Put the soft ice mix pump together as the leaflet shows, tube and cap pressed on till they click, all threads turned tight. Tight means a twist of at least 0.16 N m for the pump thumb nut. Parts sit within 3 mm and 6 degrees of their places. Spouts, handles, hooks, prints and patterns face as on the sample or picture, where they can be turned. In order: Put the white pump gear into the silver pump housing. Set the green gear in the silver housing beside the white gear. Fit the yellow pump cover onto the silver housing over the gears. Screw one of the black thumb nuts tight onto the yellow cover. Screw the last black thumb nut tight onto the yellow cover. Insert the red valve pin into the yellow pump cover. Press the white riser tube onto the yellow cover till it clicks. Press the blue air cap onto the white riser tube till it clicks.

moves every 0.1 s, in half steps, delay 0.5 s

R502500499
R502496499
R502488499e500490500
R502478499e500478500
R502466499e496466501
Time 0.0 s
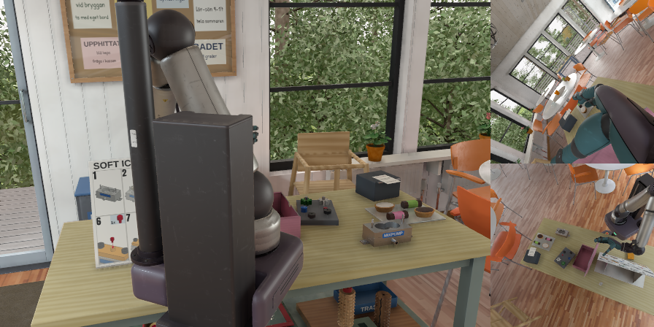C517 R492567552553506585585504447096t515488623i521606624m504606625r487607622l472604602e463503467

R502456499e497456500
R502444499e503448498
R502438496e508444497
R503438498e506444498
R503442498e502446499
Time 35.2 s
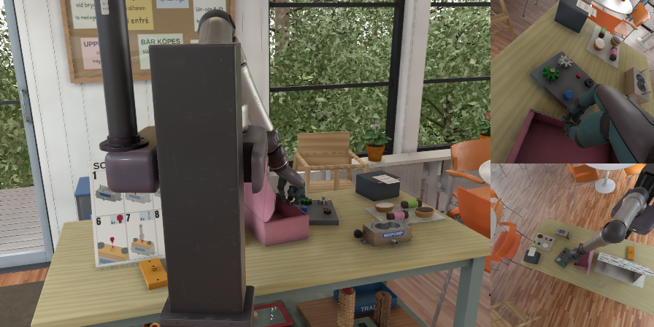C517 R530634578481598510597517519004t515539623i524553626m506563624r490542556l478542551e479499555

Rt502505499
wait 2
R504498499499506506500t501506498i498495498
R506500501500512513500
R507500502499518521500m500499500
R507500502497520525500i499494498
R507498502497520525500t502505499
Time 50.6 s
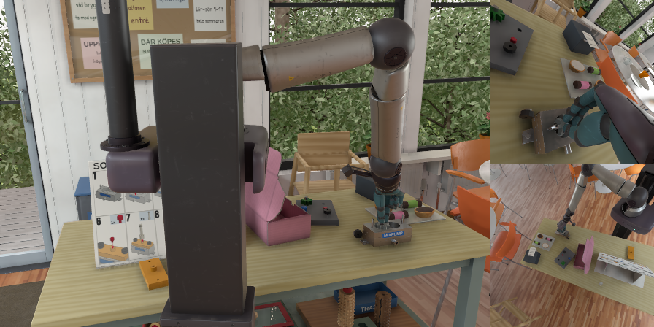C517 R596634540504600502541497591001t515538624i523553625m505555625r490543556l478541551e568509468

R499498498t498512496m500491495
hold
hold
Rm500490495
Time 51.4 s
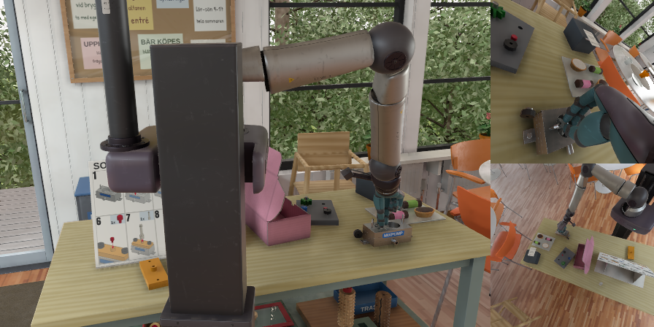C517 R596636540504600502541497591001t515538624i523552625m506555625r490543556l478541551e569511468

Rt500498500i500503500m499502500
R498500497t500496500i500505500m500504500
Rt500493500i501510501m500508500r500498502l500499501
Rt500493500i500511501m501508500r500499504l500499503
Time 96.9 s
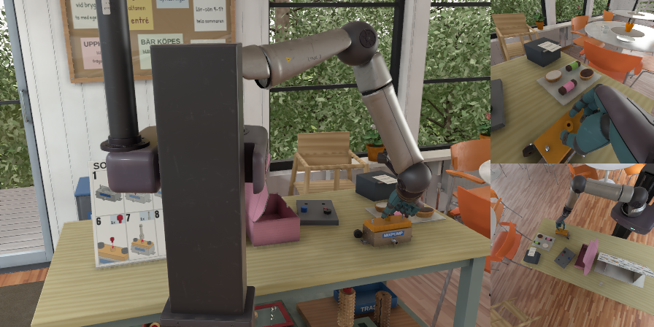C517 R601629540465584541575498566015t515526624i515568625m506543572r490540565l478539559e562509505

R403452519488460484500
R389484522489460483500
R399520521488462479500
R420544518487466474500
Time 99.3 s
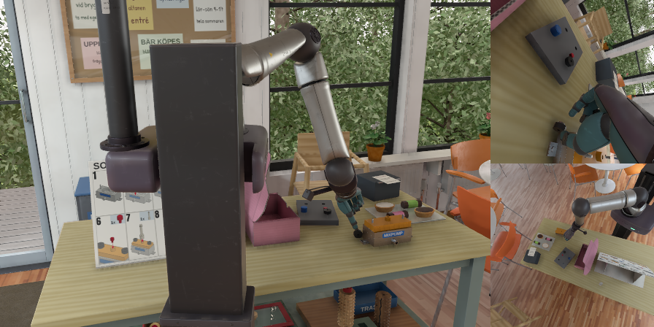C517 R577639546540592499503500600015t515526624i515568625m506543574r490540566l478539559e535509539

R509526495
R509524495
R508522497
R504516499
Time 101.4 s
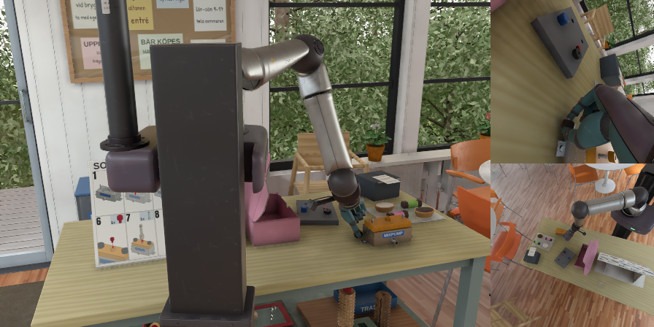C517 R579646546541591499503500600004t515533625i516560626m506543574r490540566l478539559e537516539

Rm500500497r500500497
Rm500500497r500500497l500500498
R498498497
R487496493m500500497r500501497l500500498
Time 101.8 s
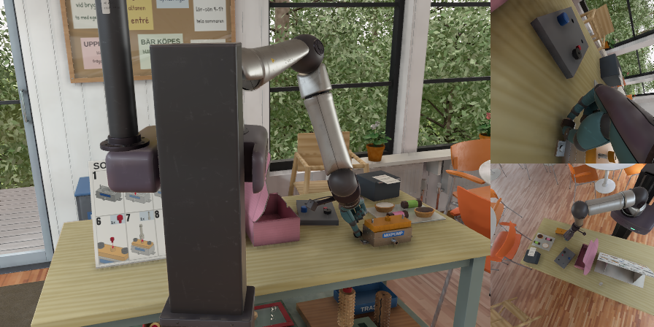C517 R579646546541591499503500600002t515534624i516559625m506544571r490540563l479539557e537516539

R474492490
R458492485m500500497l500501499
R451496483
R452498482m500501498r499501499l500501499
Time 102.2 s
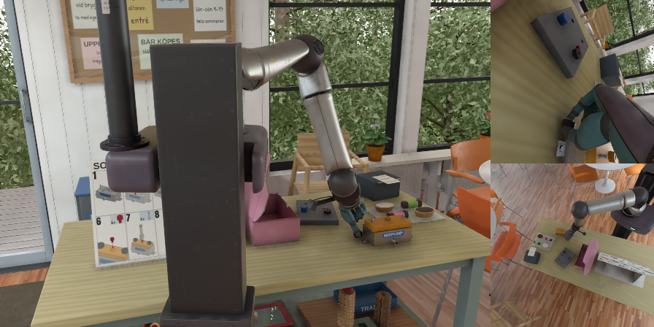C517 R579646546541591499503500600002t515534624i516559625m506544568r490540560l479540554e537516539

R460500486
R471502490
R481504492r500501499l500501500
hold
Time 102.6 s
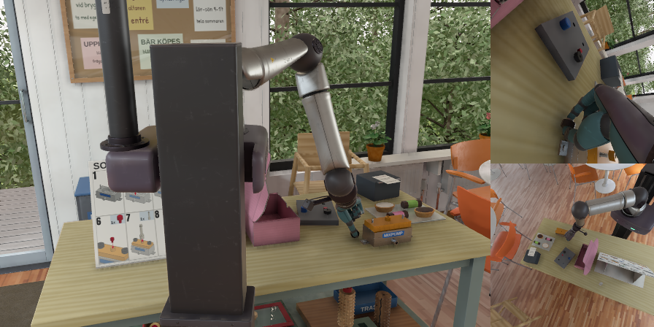C517 R576645545541591499503500600002t515534624i516559625m507544565r490541557l479540552e536515540

hold
hold
R499500498t501508498i501492498
Rt500503499i500497499
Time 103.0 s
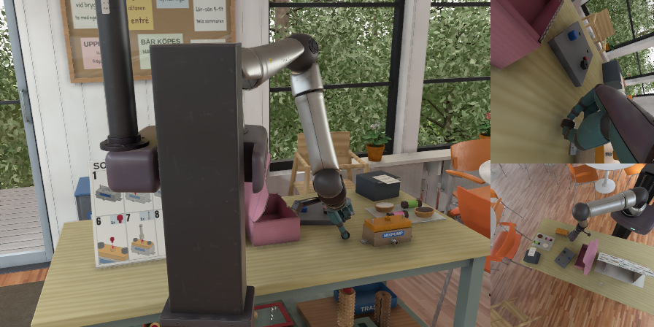C517 R569645542541591499503500600003t515534624i516559625m507545563r490542556l478541551e534515541

Rt500499500i500501500
Rt500497500i500503500
Rt500495500i499505500
Rt500485500i499515500m500499505r500500503l501498503
Rt500488500i499513500m500499504r500499504l500499503
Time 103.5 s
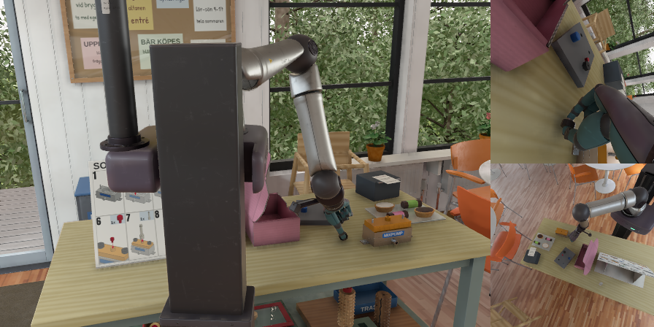C517 R568646542541591499503500600003t515534624i516559625m507545563r490543556l478542551e533516542

Ri500509500m500499508r500498507l501498505
Rm500499507r500499504l500499503
Rm500500506r500500504
Rr500500502l500500502
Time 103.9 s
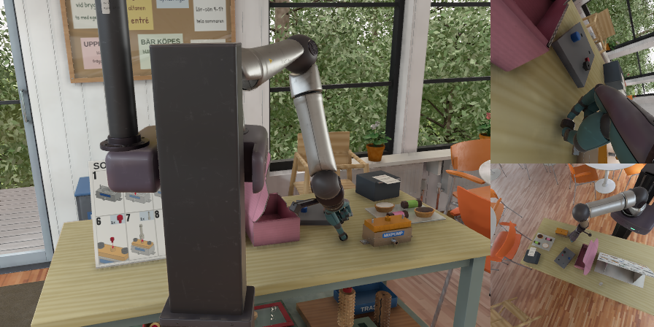C517 R568646542541591499503500600006t515532624i516561626m507545563r490543556l478542551e533516542

Rm500500502r500500502
Rr500500502
Rr500500502l500500502
hold
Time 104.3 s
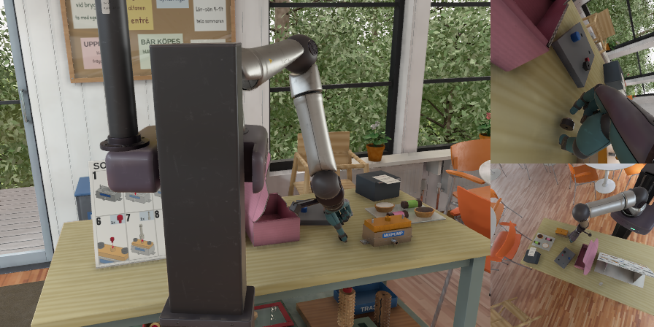C517 R568646542541591499503500600024t515520624i515574626m507543571r490541562l479540556e533516542

Rr500499501
R499494498l501499501
R499474498
R499450498500496500500
R499422498500484503500
R499404498499470506500
R502394499499460508500
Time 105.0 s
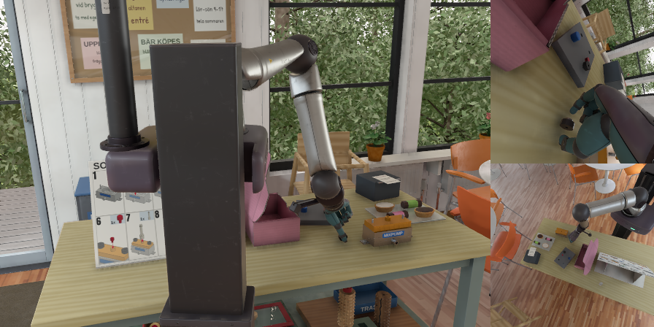C517 R568646542541591499503500600025t515519624i515575626m507543574r490541566l478540559e533516542

R501392502499456508500
R501394504498454507500
R499394506499454506500
R499394506498454504500
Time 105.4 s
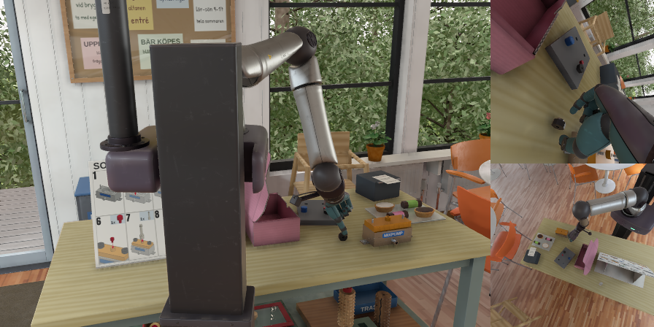C517 R567639542540592500500500600025t515519624i515575626m507543574r490540566l479539560e533509541

R499392506500454503500
R500388503500452500500
R498386491500452500500
R499394463502454499500
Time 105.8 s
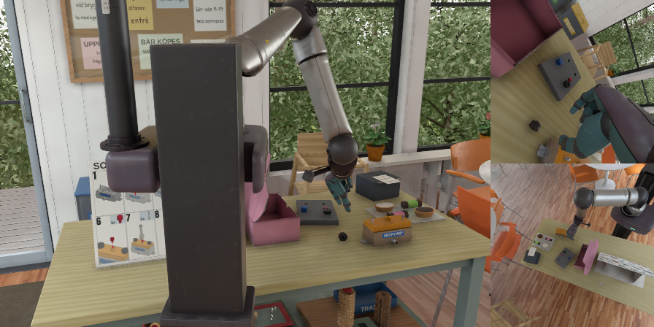C517 R567621543535593509475500597025t515519624i515575626m507543574r490540566l479539560e532491535

R501412430503454498500
R506448398506454495500
R509488380509454493500
R510538387511456488500
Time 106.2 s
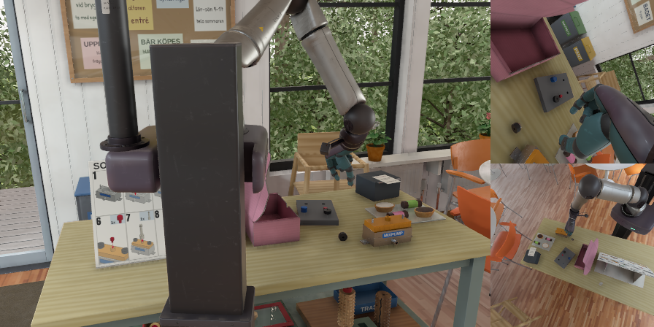C517 R567602545530594518448500586025t515519624i515575626m507543574r490540566l479539560e527477529

R507576410513458487500
R505602445514460486500
R503614478517460486500
R500618503517460486500
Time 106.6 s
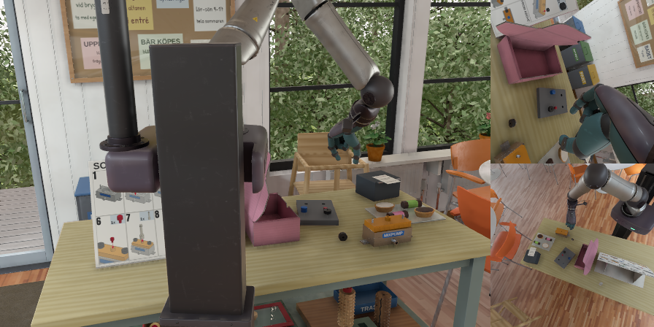C517 R567587538526593526429500570025t515519624i515575626m507543574r490540566l479539560e525468522

R498616520518460488500
R498612532520460489500
R498608540521460491500
R496604547521460491500
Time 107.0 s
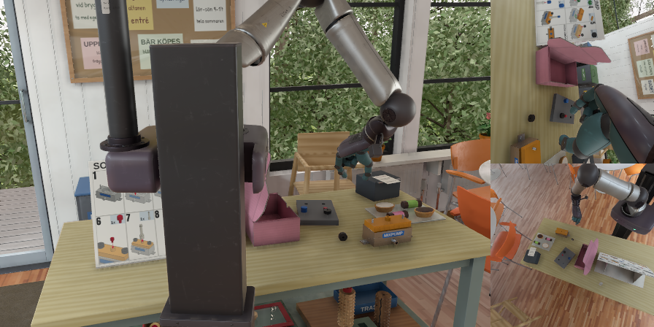C517 R569596519523588541412502547025t515519624i515575626m507543574r490540566l479539560e540478518

R495598548521464494500
R496580544517470496500
R496560534513480497500
R498534520509488498500
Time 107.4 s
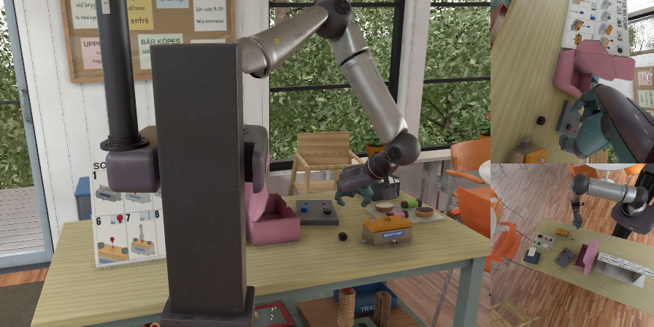C517 R569616522517581556403504524025t515519624i515575626m507543574r490540566l479539560e551497518

hold
hold
hold
R496512511
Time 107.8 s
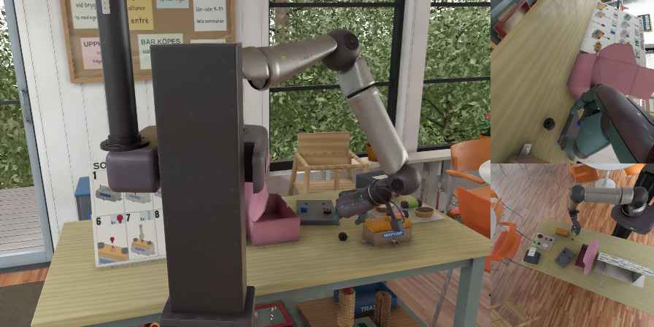C517 R569632530507574567400506504025t515519624i515575626m507543574r490540566l479539560e555515518

R497526522
R497534528
R499532524
R498528517500502497500
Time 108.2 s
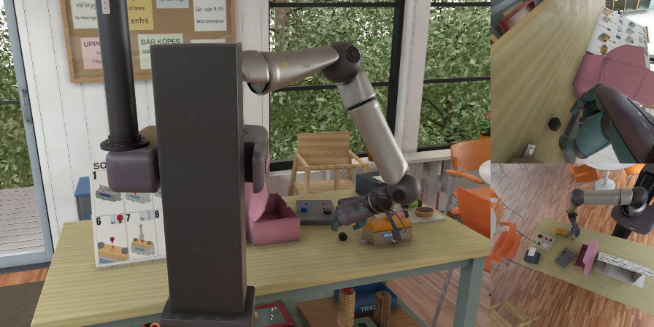C517 R568638534503570571400507497025t515519624i515575626m507543574r490540566l479539560e556520518

R499526511
R498516507
R497508502500500500500
hold
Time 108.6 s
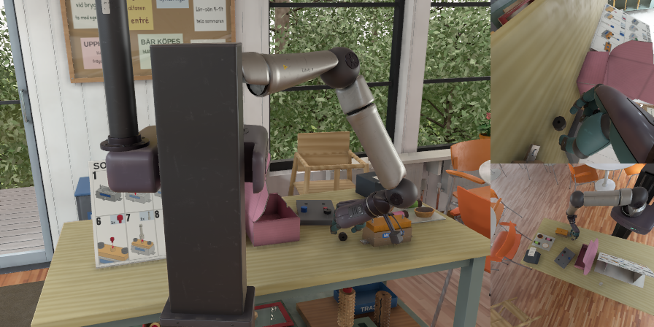C517 R568642538503570571400506497025t515519624i515575626m507543574r490540566l479539560e556524519

hold
hold
Rt500504501i500494500
hold
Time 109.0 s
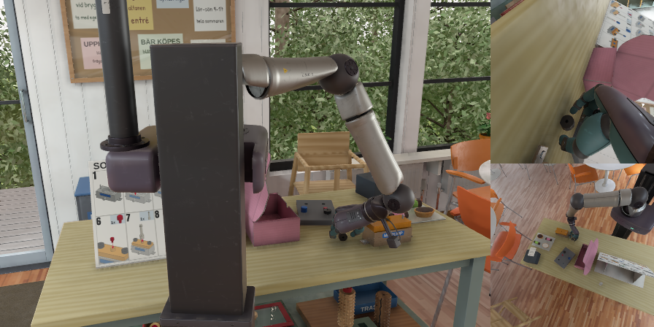C517 R568646540504570571400507498025t515519624i515575626m507543574r490540566l479539560e555528520

Rt500505500i500494500
Rt500506500i500494500
Rt500506500i500494500
Ri500494500
Rt500505500i500493500
Rt500504499i500495499
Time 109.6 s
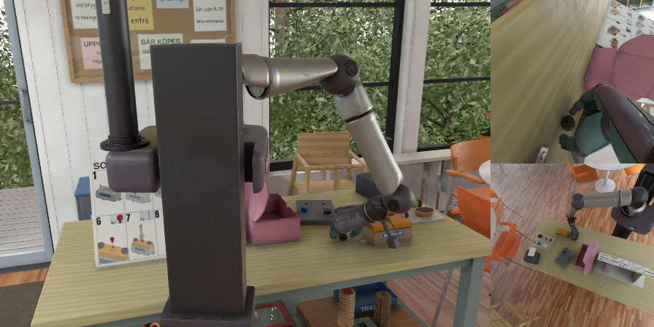C517 R568646540504570571400507498020t515522625i515571626m507543574r490540566l479539560e555528520

Rt501510497i502490497m500500498r500500498l500501498
Rt502516495i503484494m500500497r500500497l501500497
Rt502518494i503483493
Rt502519495i503482494m500500497r500500497l501500497
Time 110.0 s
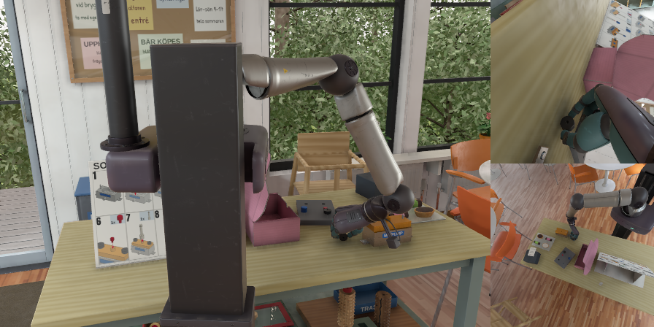C517 R568646540504570571400507498012t515527625i515565626m507543574r490540566l479539560e555528520

Rm500500497r500500497
Rm500500497l500500497
Rm500500497r500500497l500500498
hold
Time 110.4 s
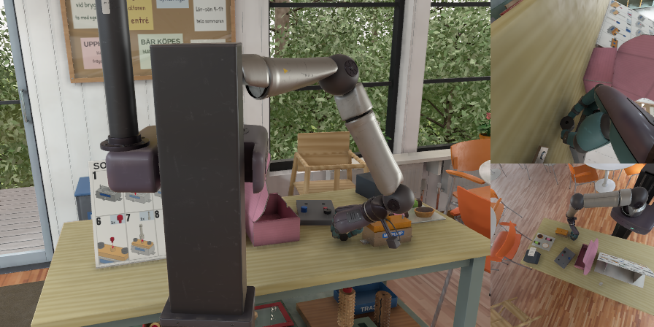C517 R568646540504570571400507498010t515528624i516562626m507543573r490540565l479539558e555528520

R499492498500502500500t502518494m500500497r500501497l500501498
R499478498498506501500
R497470500496516501500m500500497r500501498l500501498
R494472499491526502500
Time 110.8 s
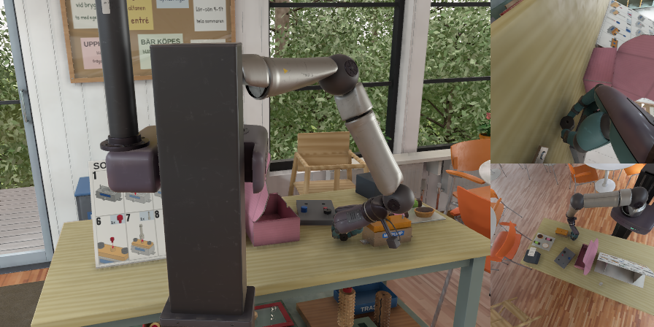C517 R568646540504570571400507498009t515529625i516563626m507543569r490540561l479539555e555528520

R494476499488536502500m500501498r499501499l500501499
R494480499487540503500
R494480502487542503500
R494480502488544504500m500501499r500501499l500501499
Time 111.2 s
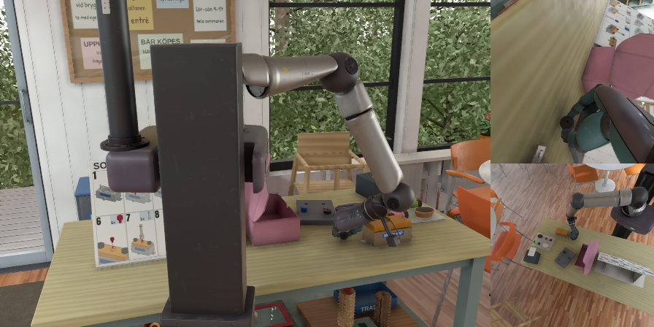C517 R568645540504570571400507499009t515529624i516563626m507543566r490540558l479540553e555527520

R496480501487544506500
R496480501486544508500
R497480502487544510500
R497480502487544510500
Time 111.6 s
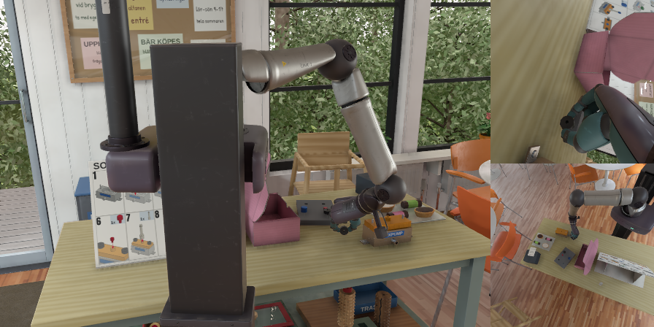C517 R568641540518576563402506521009t515530624i516563626m507544564r490541557l478541551e554519521

R498482501487544510500
R498480501489542512500
R498482501490542513500t503517495r500501499
R500482503488542514500
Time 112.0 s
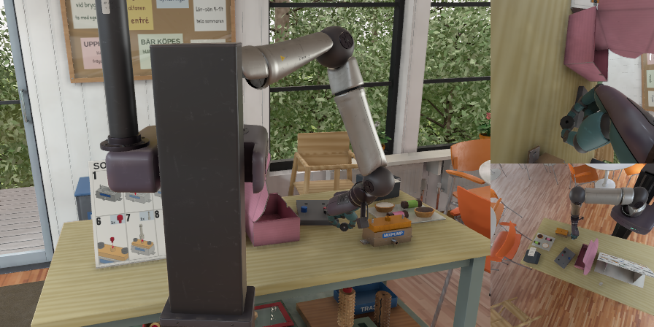C517 R568638540530581550411505545010t515530624i516563626m507545563r490542556l478542550e552511522

R501482502488542514500
R501480502490542516500
R501480502492542516500
R501482502494542518500
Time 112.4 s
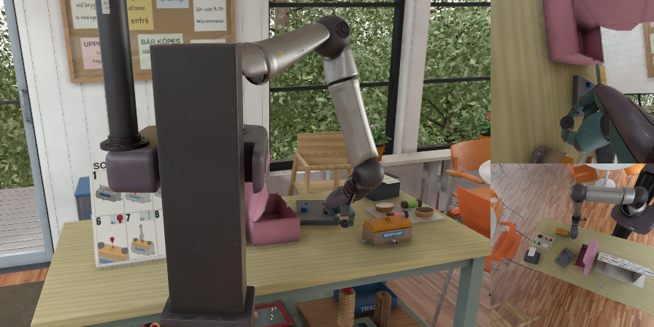C517 R569635540536587535426504567010t515530624i516563626m507545563r490542556l478542550e550505523

R504482502495542519500
R503482500493540521500
R504482499493540521500
R504480499496540521500
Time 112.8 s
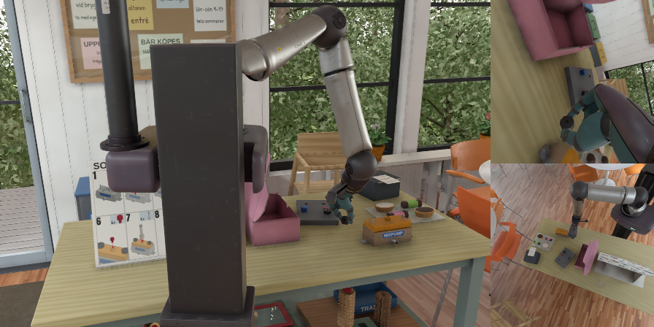C517 R569632540534592519445503583010t516529624i516563626m507545563r490543555l478542550e548499523

R504482499497540522500
R507480499500540523500
R507482499500540523500
R508482497502540524500
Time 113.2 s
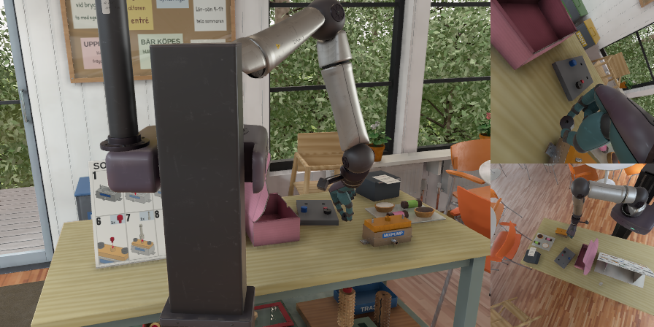C517 R569629540527596508467501594010t516529624i516563626m507545563r490543555l478542550e546495523

R508480497503540526500
R508480497504538525500
R510480497507538525500
R512482496507538525500
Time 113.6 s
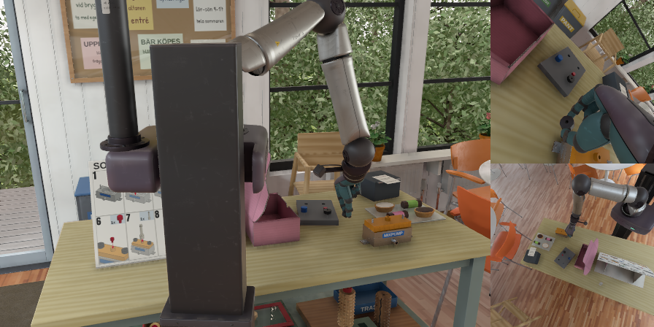C517 R570627540514599501491500600010t516529624i516563626m507545563r490543555l478542550e546491521

R511482494508538527500
R511482494510536525500
R511482494512536524500
R513482494513536523500
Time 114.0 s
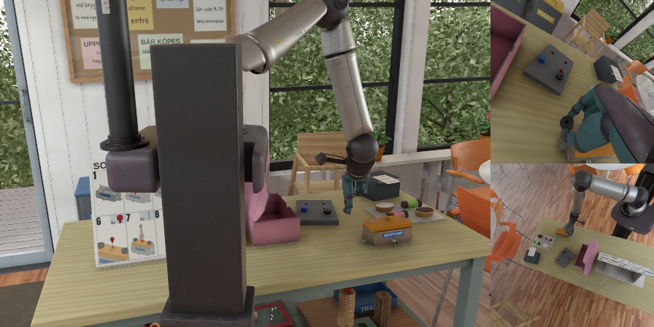C517 R571624540499600501515499599010t516529624i516563626m507545563r490543555l478542550e547488517

R515482493514538524500
R517482492516538523500
R518484491517536525500
R518484491519536523500
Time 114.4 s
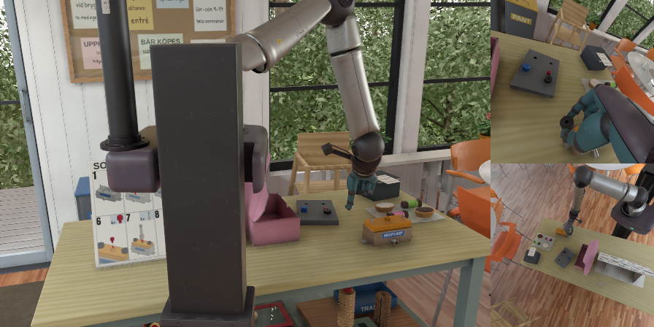C517 R572621540486599507535498594010t516529624i516563626m507545563r490543555l478542550e549487513

R520486489519536523500
R521490491519536521500
R523492490519536521500
R527496489519538518500
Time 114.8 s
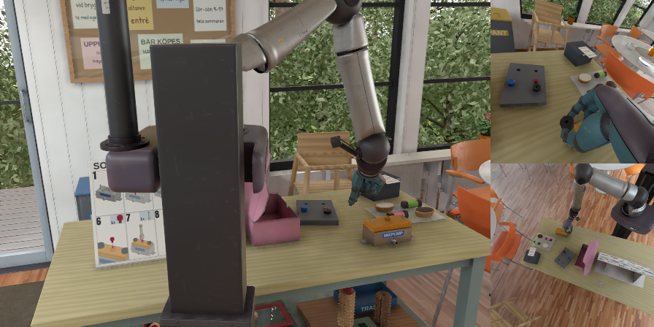C517 R575617539473594521557498582010t516529624i516563626m507545563r490543555l478542550e552486507

R528500488521538517500
R530506489521538514500
R530516489520540512500
R528528490519540508500
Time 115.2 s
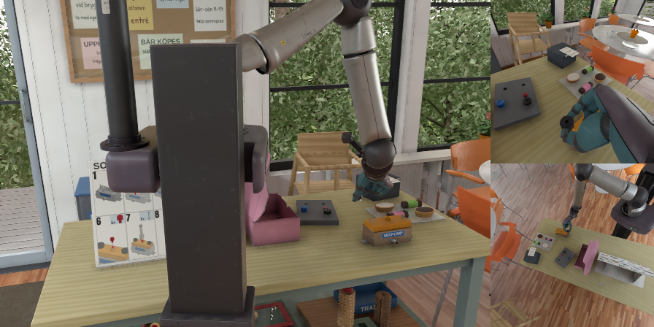C517 R579615539467586538574499567010t516529624i516563626m507545563r490543555l478542550e555487501

R521540491515536506500
R514550492510528503500
R506550495506518501500
R502548496503510500500
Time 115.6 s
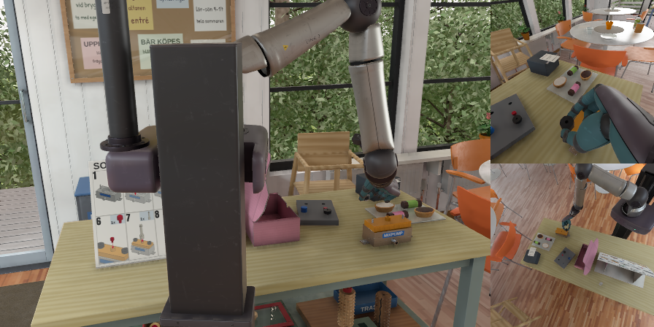C517 R584615538469577555588500548010t516529624i516563626m507545563r490543555l478542550e559491495

R499536498
hold
R497506500
hold
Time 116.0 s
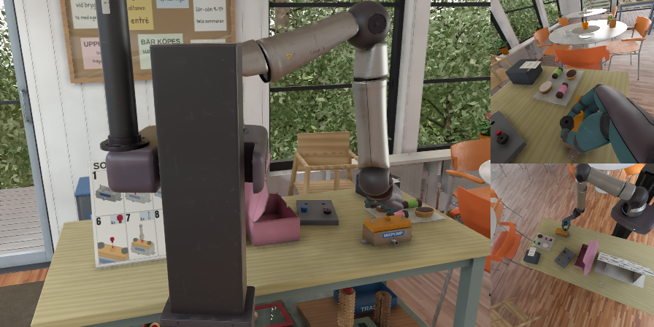C517 R588621537478571566595500531010t516529624i516563626m507545563r490543555l478542550e563500492

hold
R499500498
R500502497
R500504497
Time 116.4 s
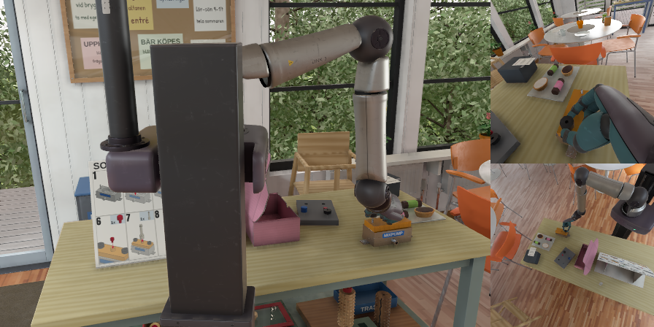C517 R589628537481570568596500527010t516529624i516563626m507545563r490543555l478542550e565507492

R499508498
R497510500
R497512500
R497512500
R499512498
R499508498
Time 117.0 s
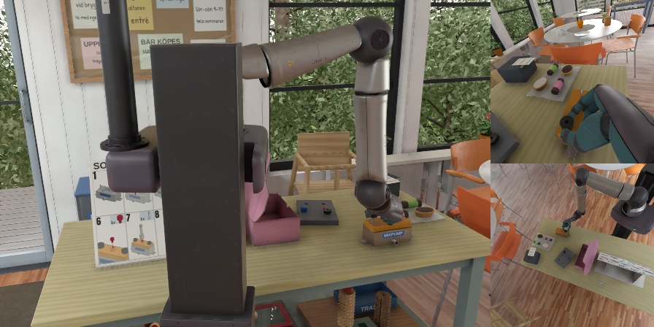C517 R589629537481571568596500527010t516529624i516563626m507545563r490543555l478542550e565507492

hold
R497498500
hold
hold
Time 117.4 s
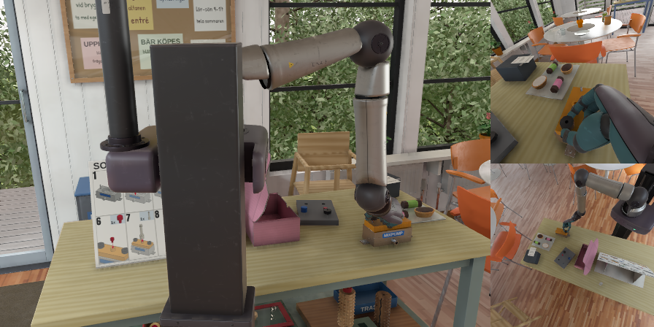C517 R589631537481571568596500527010t516529624i516563626m507545563r490543555l478542550e566510492

hold
hold
hold
Rt502510498i501490497
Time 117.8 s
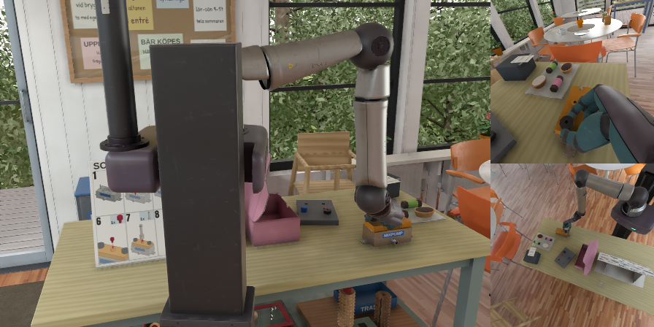C517 R589632536481570568596500527010t516529624i516562626m507545563r490543555l478542550e566510492

Rt500501500i500499500
Rt500498500i500502500
Rt500496500i500504500
Rt500492499i500510499m500499502r500499502l500499501
Rt499488499i499513499m500499506r500498504l500499503
Rt499493500i499509500r500498507l501498506
Rt499497500m499500506l500499504
Rm499500506
Rt500501500i500499500r500500502l500500502
